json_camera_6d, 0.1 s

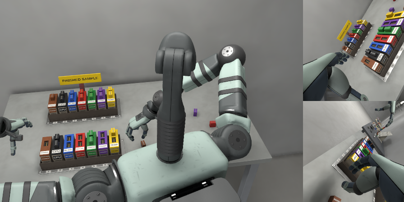R -56 146 1234, -1 78 63, -99 9 -12, 30, tips 12 18 104, 19 60 105, 5 60 105, -8 34 55. L -458 139 1080, 1 76 65, -11 64 -76, 81, tips 13 27 93, 18 -105 93, 4 -106 95, -11 -106 91. Base. Camera 1873, 0 -77 -64
{"right": {"position": [-0.056, 0.146, 1.234], "rotation": [0.151, 0.625, -0.766, -0.988, 0.088, -0.123], "gripper": 0.030, "thumb": [0.012, 0.018, 0.104], "index": [0.019, 0.060, 0.105], "middle": [0.005, 0.060, 0.105], "ring": [-0.008, 0.034, 0.055]}, "left": {"position": [-0.458, 0.139, 1.080], "rotation": [0.993, 0.069, -0.091, -0.115, 0.644, -0.756], "gripper": 0.081, "thumb": [0.013, 0.027, 0.093], "index": [0.018, -0.105, 0.093], "middle": [0.004, -0.106, 0.095], "ring": [-0.011, -0.106, 0.091]}, "base": [0.000, 0.000, 0.000]}

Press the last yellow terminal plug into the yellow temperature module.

{"right": {"position": [-0.011, 0.168, 1.254], "rotation": [0.503, 0.547, -0.669, -0.864, 0.323, -0.386], "gripper": 0.030, "thumb": [0.012, 0.017, 0.104], "index": [0.019, 0.060, 0.105], "middle": [0.005, 0.060, 0.106], "ring": [-0.008, 0.034, 0.055]}, "left": {"position": [-0.457, 0.139, 1.080], "rotation": [0.993, 0.070, -0.091, -0.115, 0.643, -0.757], "gripper": 0.081, "thumb": [0.013, 0.027, 0.092], "index": [0.018, -0.106, 0.093], "middle": [0.004, -0.106, 0.095], "ring": [-0.011, -0.106, 0.091]}, "base": [0.000, 0.000, 0.000]}
